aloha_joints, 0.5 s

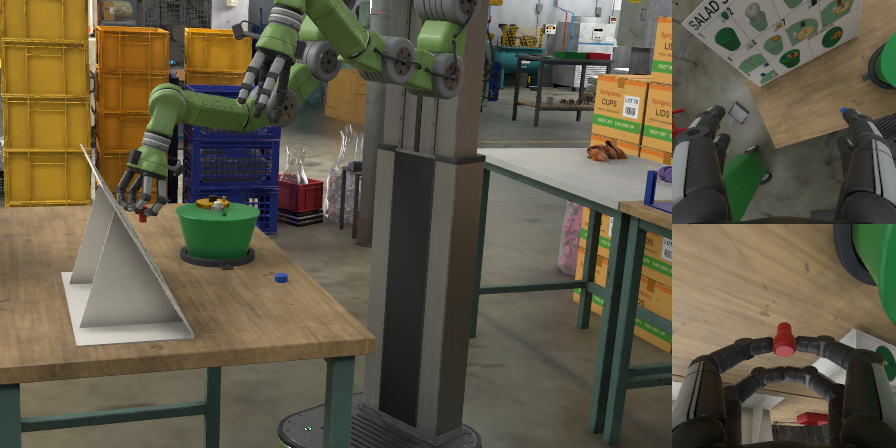R joints -2 11 28 61 153 94 61, 644 -171 88, 35 3 -94, -6 100 1, 16, tips 18 -15 131, 18 17 131, -18 6 131, -18 -5 130. L joints 5 11 79 38 52 -137 86, 631 247 371, 34 3 -94, -72 -63 -28, 126, tips 18 74 147, 18 -74 147, -18 -74 147, -18 74 147. Torso joints 796. Base. Camera 1699 1610 572, -66 -71 -23, -74 67 5
[0.091, 0.189, 1.377, 0.659, 0.910, -2.396, 1.510, 1.00, 0.018, 0.074, 0.147, 0.018, -0.074, 0.147, -0.018, -0.074, 0.147, -0.018, 0.074, 0.147, -0.041, 0.194, 0.483, 1.064, 2.662, 1.648, 1.058, 0.13, 0.018, -0.015, 0.131, 0.018, 0.017, 0.131, -0.018, 0.006, 0.131, -0.018, -0.005, 0.130, 0.796, 0.000, 0.000, 0.000]

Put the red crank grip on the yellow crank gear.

[0.090, 0.189, 1.376, 0.659, 0.909, -2.395, 1.509, 1.00, 0.018, 0.074, 0.147, 0.018, -0.074, 0.147, -0.018, -0.074, 0.147, -0.018, 0.074, 0.147, -0.158, -0.109, 0.754, 1.368, 2.436, 2.044, 0.963, 0.01, 0.018, -0.008, 0.127, 0.018, 0.005, 0.125, -0.018, -0.005, 0.124, -0.018, 0.005, 0.124, 0.796, 0.000, 0.000, 0.000]
